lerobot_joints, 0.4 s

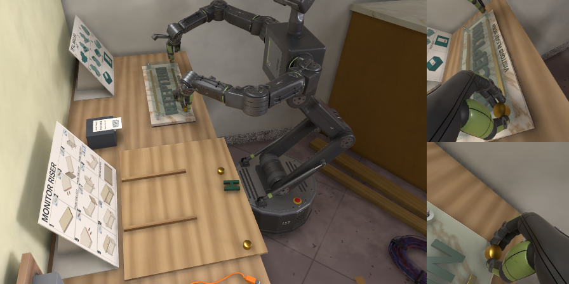R joints 100 52 -105 87 66 -103 122, 518 -413 65, 0 1 -100, 2 -100 -1, 19, tips 15 30 124, 24 64 125, 6 64 125, -10 43 56, -22 42 51. L joints 95 35 -98 87 115 -53 -35, 511 59 65, 0 0 -100, -18 98 0, 19, tips 16 -31 124, 24 -65 125, 6 -65 125, -10 -43 56, -22 -42 51. Torso joints 328. Base. Camera 689 1367 984, -17 -74 -65, -98 21 1
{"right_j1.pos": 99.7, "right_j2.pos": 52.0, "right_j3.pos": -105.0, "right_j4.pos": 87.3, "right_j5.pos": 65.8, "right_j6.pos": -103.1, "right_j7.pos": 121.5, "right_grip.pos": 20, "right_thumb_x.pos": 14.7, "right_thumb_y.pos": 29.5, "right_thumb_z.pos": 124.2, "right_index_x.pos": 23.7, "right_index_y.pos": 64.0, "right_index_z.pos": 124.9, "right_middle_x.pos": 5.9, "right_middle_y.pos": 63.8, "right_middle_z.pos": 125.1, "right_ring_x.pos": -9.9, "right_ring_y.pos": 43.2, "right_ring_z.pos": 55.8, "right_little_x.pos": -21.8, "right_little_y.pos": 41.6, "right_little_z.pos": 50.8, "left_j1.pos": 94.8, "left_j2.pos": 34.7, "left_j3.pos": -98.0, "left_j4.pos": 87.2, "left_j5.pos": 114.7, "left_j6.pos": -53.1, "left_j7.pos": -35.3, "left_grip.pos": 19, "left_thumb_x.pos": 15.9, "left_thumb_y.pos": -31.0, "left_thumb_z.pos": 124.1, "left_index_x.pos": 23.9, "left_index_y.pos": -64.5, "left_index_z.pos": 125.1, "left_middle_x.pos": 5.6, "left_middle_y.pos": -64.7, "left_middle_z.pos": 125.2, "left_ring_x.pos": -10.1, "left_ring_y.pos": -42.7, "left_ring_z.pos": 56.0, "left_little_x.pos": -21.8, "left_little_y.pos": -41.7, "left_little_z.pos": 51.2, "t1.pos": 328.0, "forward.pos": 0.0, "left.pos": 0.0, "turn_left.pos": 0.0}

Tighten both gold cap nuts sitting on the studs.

{"right_j1.pos": 101.0, "right_j2.pos": 37.6, "right_j3.pos": -114.4, "right_j4.pos": 58.7, "right_j5.pos": 89.3, "right_j6.pos": -112.5, "right_j7.pos": 149.8, "right_grip.pos": 5, "right_thumb_x.pos": 17.6, "right_thumb_y.pos": 41.9, "right_thumb_z.pos": 121.0, "right_index_x.pos": 22.7, "right_index_y.pos": 58.4, "right_index_z.pos": 123.3, "right_middle_x.pos": 5.9, "right_middle_y.pos": 58.2, "right_middle_z.pos": 123.2, "right_ring_x.pos": -10.0, "right_ring_y.pos": 43.4, "right_ring_z.pos": 55.7, "right_little_x.pos": -21.4, "right_little_y.pos": 41.6, "right_little_z.pos": 50.7, "left_j1.pos": 89.7, "left_j2.pos": 19.7, "left_j3.pos": -89.9, "left_j4.pos": 59.0, "left_j5.pos": 126.6, "left_j6.pos": -87.0, "left_j7.pos": -86.6, "left_grip.pos": 4, "left_thumb_x.pos": 14.0, "left_thumb_y.pos": -40.8, "left_thumb_z.pos": 121.2, "left_index_x.pos": 22.9, "left_index_y.pos": -58.5, "left_index_z.pos": 123.1, "left_middle_x.pos": 5.8, "left_middle_y.pos": -58.7, "left_middle_z.pos": 123.2, "left_ring_x.pos": -10.2, "left_ring_y.pos": -43.0, "left_ring_z.pos": 55.8, "left_little_x.pos": -21.4, "left_little_y.pos": -41.7, "left_little_z.pos": 51.1, "t1.pos": 328.1, "forward.pos": 0.1, "left.pos": 0.0, "turn_left.pos": 0.0}
